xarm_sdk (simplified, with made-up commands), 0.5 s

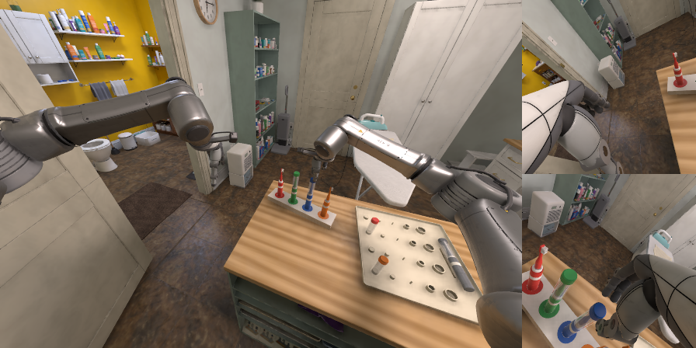R 736 -292 229, 2 -1 -100, 92 -38 2, 36, tips 14 24 134, 25 76 135, 6 77 135, -11 44 69. L 639 93 337, 0 0 -100, -100 0 0, 104, tips 9 10 133, 25 -112 135, 6 -113 135, -11 -113 131. Base. Camera 146 -8 662, 82 -7 -57, -8 -100 0
right.set_servo_cartesian([735.6, -291.7, 229.3, 178.8, 0.0, 67.4])
right.set_gripper_position(295)
right.move_thumb(14.3, 24.4, 133.7)
right.move_index(25.4, 76.4, 135.3)
right.move_middle(6.4, 76.7, 135.4)
right.move_ring(-10.9, 44.2, 68.8)
left.set_servo_cartesian([638.7, 92.7, 337.3, 179.9, 0.1, -90.0])
left.set_gripper_position(850)
left.move_thumb(8.8, 9.9, 133.1)
left.move_index(24.9, -112.5, 134.8)
left.move_middle(6.5, -112.6, 135.3)
left.move_ring(-11.4, -113.2, 131.3)
base.move(0.0, 0.0, 0.0)

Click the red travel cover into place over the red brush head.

right.set_servo_cartesian([688.1, -368.5, 228.8, 178.8, 0.1, 67.0])
right.set_gripper_position(296)
right.move_thumb(14.3, 24.5, 133.6)
right.move_index(25.4, 76.6, 135.3)
right.move_middle(5.8, 76.7, 135.0)
right.move_ring(-10.9, 44.0, 70.4)
left.set_servo_cartesian([638.2, 92.1, 337.6, 179.9, 0.1, -90.0])
base.move(0.1, -0.1, 0.0)
